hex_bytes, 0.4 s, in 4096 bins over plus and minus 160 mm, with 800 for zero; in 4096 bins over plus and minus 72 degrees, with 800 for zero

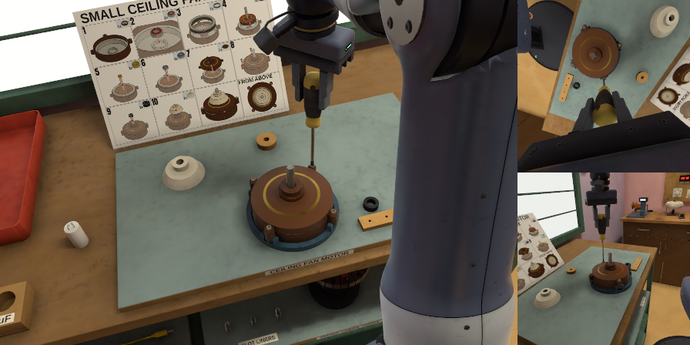R 51 438 565, 0 100 0, -82 0 57, 33. Base. Camera 674, -6 73 68, 100 8 0

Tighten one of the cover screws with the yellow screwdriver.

7F681F8017FE7F7D9EC83800800800
